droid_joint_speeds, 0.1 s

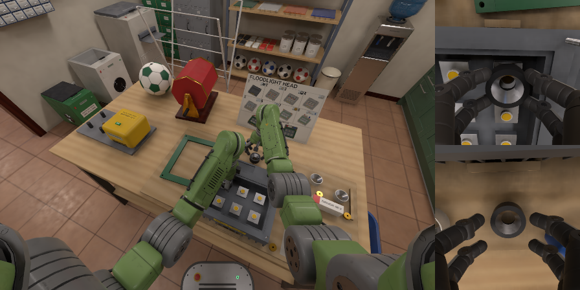R joints 0 26 30 41 139 120 74, 625 -195 72, 0 0 -100, 41 91 0, 52, tips 19 -34 146, 18 34 146, -18 34 146, -18 -35 146. L joints -32 -7 61 53 128 137 -44, 454 -39 106, 0 0 -100, 91 -41 0, 36, tips 19 26 146, 18 -26 146, -18 -27 146, -18 26 146. Torso joints 809. Base. Head 0 52. Camera 110 -1 789, 62 0 -79, 0 -100 0

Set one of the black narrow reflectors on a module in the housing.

[-0.01, 0.01, -0.01, -0.01, 0.00, -0.01, 0.01, 0.58, 0.000, 0.000, 0.000, 0.000, 0.000, 0.000, 0.000, 0.000, 0.000, 0.000, 0.000, 0.000, 0.00, 0.00, 0.00, 0.00, 0.00, 0.00, 0.00, 0.84, 0.000, 0.000, 0.000, 0.000, 0.000, 0.000, 0.000, 0.010, 0.006, 0.000, -0.008, -0.010, 0.000, 0.000, 0.000, 0.00, 0.00, 0.00]
